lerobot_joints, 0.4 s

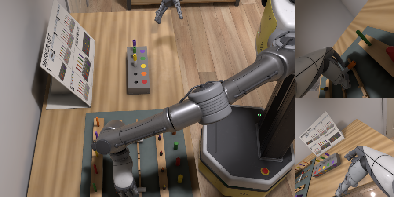R joints 30 81 -40 117 -87 28 -103, 527 -186 139, -2 90 -43, 91 -16 -38, 104, tips 9 -10 133, 25 112 135, 6 113 135, -11 113 131. L joints 86 67 -123 52 -87 80 -83, 587 641 25, -26 -5 -97, 19 -98 0, 13, tips 16 -30 122, 18 -72 124, 7 -47 80, -11 -44 72. Torso joints 661. Base. Camera 460 1104 1145, 8 -62 -78, -99 -13 0
{"right_j1.pos": 29.9, "right_j2.pos": 80.8, "right_j3.pos": -39.7, "right_j4.pos": 117.5, "right_j5.pos": -86.9, "right_j6.pos": 28.3, "right_j7.pos": -103.5, "right_grip.pos": 100, "right_thumb_x.pos": 8.8, "right_thumb_y.pos": -10.0, "right_thumb_z.pos": 133.1, "right_index_x.pos": 24.8, "right_index_y.pos": 112.3, "right_index_z.pos": 134.9, "right_middle_x.pos": 6.5, "right_middle_y.pos": 112.7, "right_middle_z.pos": 135.3, "right_ring_x.pos": -11.4, "right_ring_y.pos": 113.1, "right_ring_z.pos": 131.3, "left_j1.pos": 85.9, "left_j2.pos": 67.4, "left_j3.pos": -122.6, "left_j4.pos": 52.3, "left_j5.pos": -87.2, "left_j6.pos": 79.7, "left_j7.pos": -83.5, "left_grip.pos": 12, "left_thumb_x.pos": 16.3, "left_thumb_y.pos": -30.1, "left_thumb_z.pos": 122.3, "left_index_x.pos": 17.8, "left_index_y.pos": -71.6, "left_index_z.pos": 124.1, "left_middle_x.pos": 7.2, "left_middle_y.pos": -46.8, "left_middle_z.pos": 80.3, "left_ring_x.pos": -11.2, "left_ring_y.pos": -43.8, "left_ring_z.pos": 71.8, "t1.pos": 661.3, "forward.pos": 0.0, "left.pos": 0.0, "turn_left.pos": 0.0}

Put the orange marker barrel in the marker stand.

{"right_j1.pos": 29.8, "right_j2.pos": 80.8, "right_j3.pos": -39.7, "right_j4.pos": 117.5, "right_j5.pos": -86.9, "right_j6.pos": 28.2, "right_j7.pos": -103.5, "right_grip.pos": 100, "right_thumb_x.pos": 8.8, "right_thumb_y.pos": -9.9, "right_thumb_z.pos": 133.1, "right_index_x.pos": 24.9, "right_index_y.pos": 112.2, "right_index_z.pos": 134.9, "right_middle_x.pos": 6.5, "right_middle_y.pos": 112.7, "right_middle_z.pos": 135.4, "right_ring_x.pos": -11.4, "right_ring_y.pos": 113.0, "right_ring_z.pos": 131.4, "left_j1.pos": 85.3, "left_j2.pos": 67.1, "left_j3.pos": -122.5, "left_j4.pos": 52.0, "left_j5.pos": -87.2, "left_j6.pos": 79.1, "left_j7.pos": -83.2, "left_grip.pos": 0, "left_thumb_x.pos": 17.9, "left_thumb_y.pos": -38.8, "left_thumb_z.pos": 122.4, "left_index_x.pos": 18.5, "left_index_y.pos": -61.2, "left_index_z.pos": 124.2, "left_middle_x.pos": 7.1, "left_middle_y.pos": -46.9, "left_middle_z.pos": 80.5, "left_ring_x.pos": -11.2, "left_ring_y.pos": -43.8, "left_ring_z.pos": 71.7, "t1.pos": 661.4, "forward.pos": 0.0, "left.pos": 0.0, "turn_left.pos": 0.0}
